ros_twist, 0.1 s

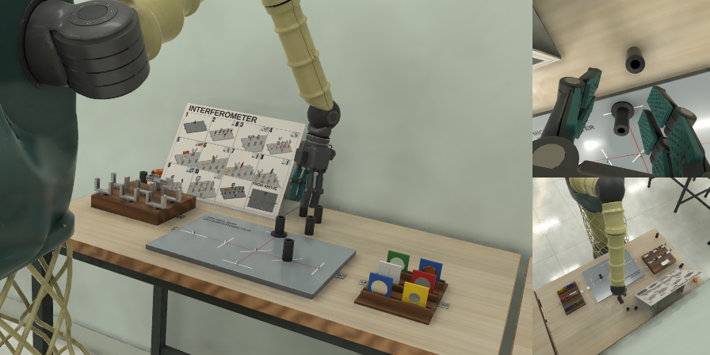R 733 -443 96, -9 11 -99, -72 -70 -1, 55. Base. Camera -799 -733 590, 93 24 -28, 27 -96 9

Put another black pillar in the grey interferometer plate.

twist: {linear: {x: 0.197, y: 0.022, z: -0.010}, angular: {x: 0.27, y: -0.19, z: 1.82}}
gripper: {position: 0.055}
cmd_vel: {linear: {x: 0.000, y: 0.000}, angular: {z: 0.00}}
